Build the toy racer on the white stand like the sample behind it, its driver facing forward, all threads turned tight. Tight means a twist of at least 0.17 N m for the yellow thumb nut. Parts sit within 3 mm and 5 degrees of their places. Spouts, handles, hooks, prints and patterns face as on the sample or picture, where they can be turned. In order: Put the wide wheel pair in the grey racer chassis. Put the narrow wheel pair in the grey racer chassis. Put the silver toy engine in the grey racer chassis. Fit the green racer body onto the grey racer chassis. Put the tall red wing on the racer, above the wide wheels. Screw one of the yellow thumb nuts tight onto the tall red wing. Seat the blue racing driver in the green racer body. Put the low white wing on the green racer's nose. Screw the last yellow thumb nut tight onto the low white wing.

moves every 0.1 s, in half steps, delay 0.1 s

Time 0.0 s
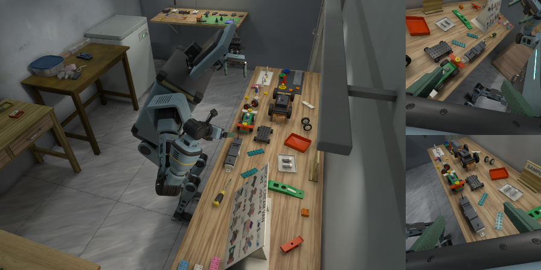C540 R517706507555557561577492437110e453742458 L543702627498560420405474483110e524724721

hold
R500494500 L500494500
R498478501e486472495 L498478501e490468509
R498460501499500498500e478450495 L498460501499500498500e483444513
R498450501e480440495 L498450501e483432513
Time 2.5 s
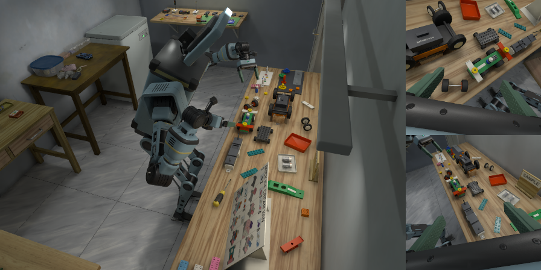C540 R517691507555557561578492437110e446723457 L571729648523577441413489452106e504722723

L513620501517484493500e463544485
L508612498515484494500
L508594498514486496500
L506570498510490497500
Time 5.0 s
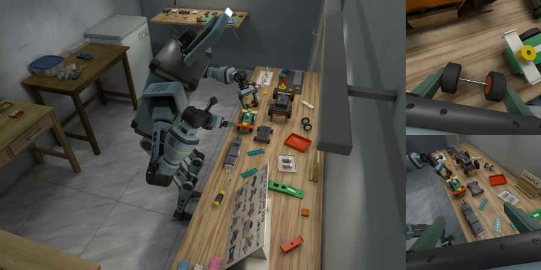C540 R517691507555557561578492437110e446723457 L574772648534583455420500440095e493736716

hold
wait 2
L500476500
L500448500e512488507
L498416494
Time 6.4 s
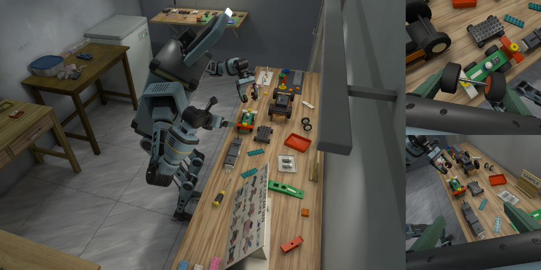C540 R517691507555557561578492437110e446723457 L564740618521583448407500462095e522734705

L456500375500530500500e566536398
L457502377500530500500e556532392
L455502377498530501500e549526390
L456502379498530501500e541518390
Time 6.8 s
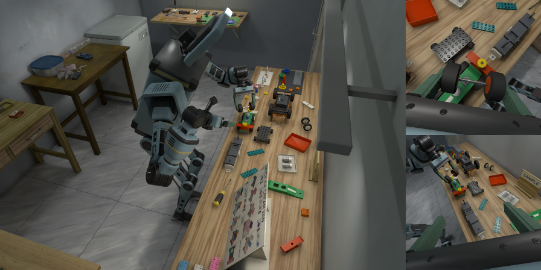C540 R517691507555557561578492437110e446723457 L553741588507583445401500487095e535741682

L456502379500530500500e536512387
L458502379500530500500e528504387
L458506381500528500500
L462518394498528501500
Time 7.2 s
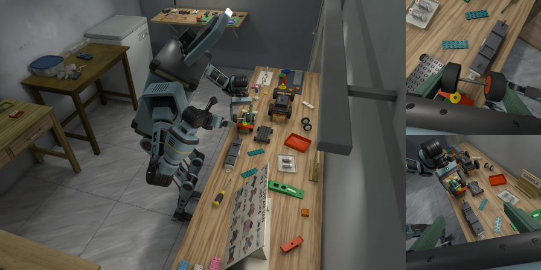C540 R517691507555557561578492437110e446723457 L544742565497583445400500506095e541742657

L467536414498530501500
L476558440498528501500
L484570465498524501500
L492564484498518501500
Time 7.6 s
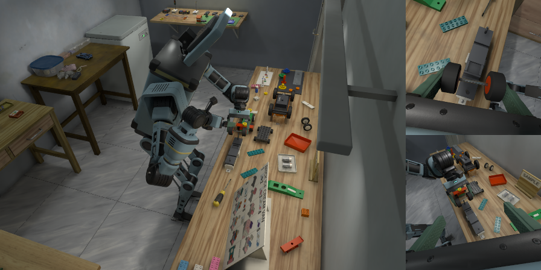C540 R517691507555557561578492437110e446723457 L538753551485583446404500527095e540743648

L497546497500512500500
L501526502500506500500
hold
hold
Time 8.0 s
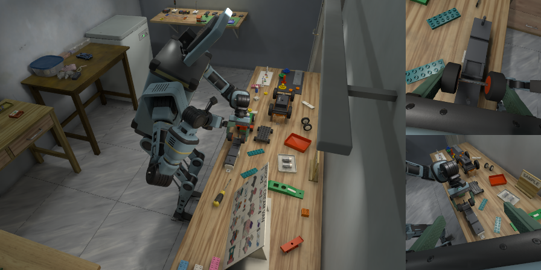C540 R517691507555557561578492437110e446723457 L538759551482583447405500532095e538745649

hold
hold
L500504494500502500500
L499506488
L499504490
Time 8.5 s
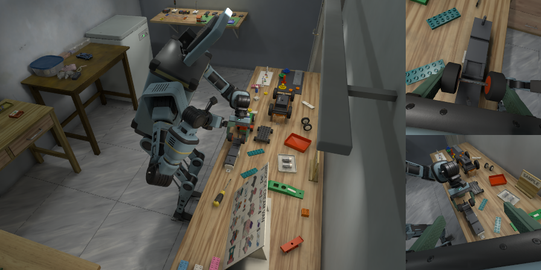C540 R517691507555557561578492437110e446723457 L538760550481583447406500533095e538745648

L501502496
hold
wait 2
L498502499
L498504499
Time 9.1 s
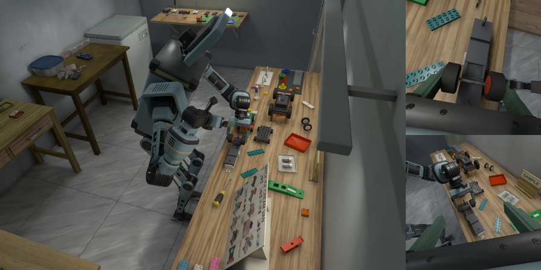C540 R517691507555557561578492437110e446723457 L538760549482583447406500533095e538745648

L498508501
L500510500
L500512500
L500512500
